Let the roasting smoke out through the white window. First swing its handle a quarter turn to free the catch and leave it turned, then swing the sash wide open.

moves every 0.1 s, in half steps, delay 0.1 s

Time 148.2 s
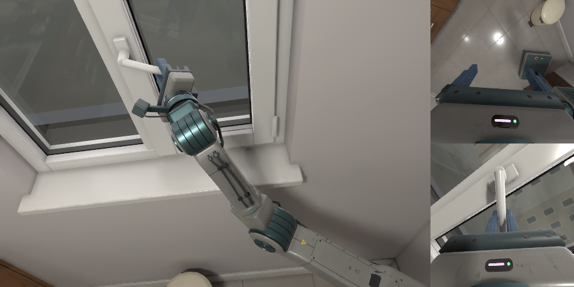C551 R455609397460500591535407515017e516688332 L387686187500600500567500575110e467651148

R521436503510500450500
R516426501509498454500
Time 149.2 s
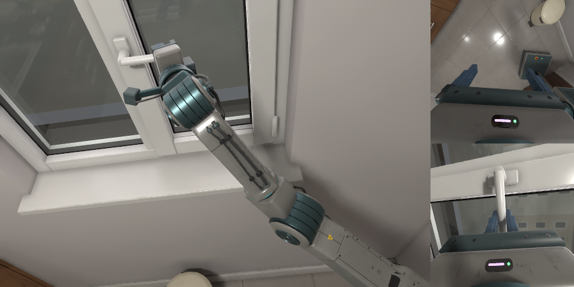C551 R456602397462515591498401516017e525667326 L388686188500600500567500575110e467652148

R501484496 L500500498
R503486495
R503488495
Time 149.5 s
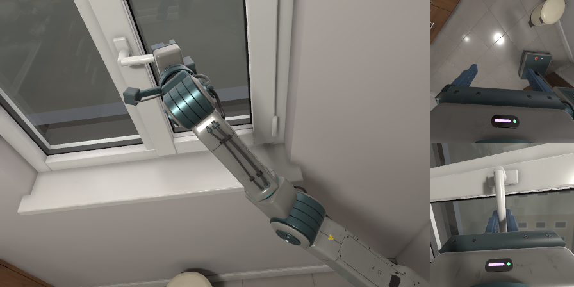C551 R456602397462515591498401516017e525667326 L388686188500600500567500575110e467652148

R503490495
R505492495
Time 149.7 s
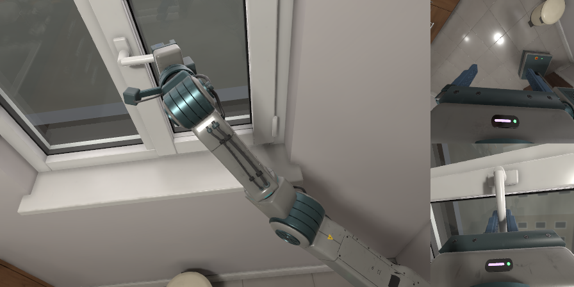C551 R456602397462515591498401516017e525667326 L388686188500600500567500575110e467652148

hold
R507496495
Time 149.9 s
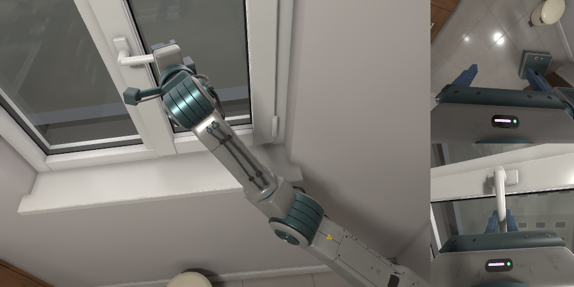C551 R456602397462515591498401516017e524668326 L388686187500600500567500575110e467652148

R506494489504496499500
R510494476511488502500
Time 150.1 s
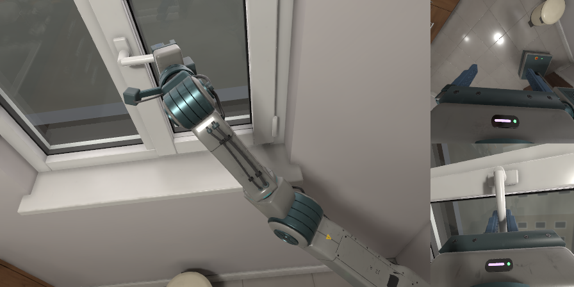C551 R456602397462515591498401516017e524669327 L388686187500600500567500575110e467652148

R515496459512480502500
R524496435512468502500
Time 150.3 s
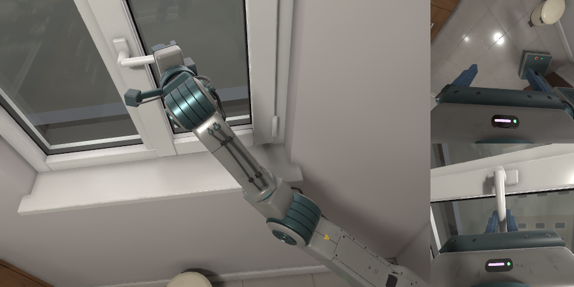C551 R457602395459513590498401514017e521674329 L388686187500600500567500575110e467652148

R533498415506462501500
R541498404504456501500
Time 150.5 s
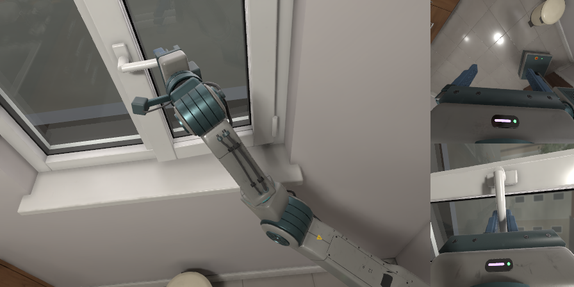C551 R458601389450510586498401510017e519680330 L387686188500600500567500575110e467652148

R550500400502452500500
R557500403500452500500
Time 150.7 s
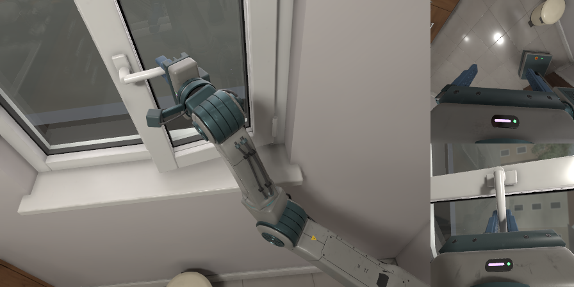C551 R461601381439509579497400509017e518684332 L387686187500600500567500575110e467652148

R563500406500452500500
R569500414500452500500
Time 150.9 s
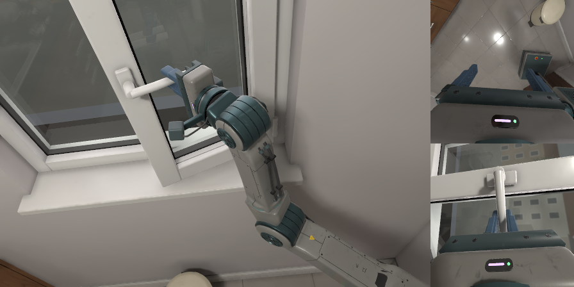C551 R465601372428509569495400508017e518686334 L388686187500600500567500575110e467652148

R575500416500452498500
R582502421500452498500
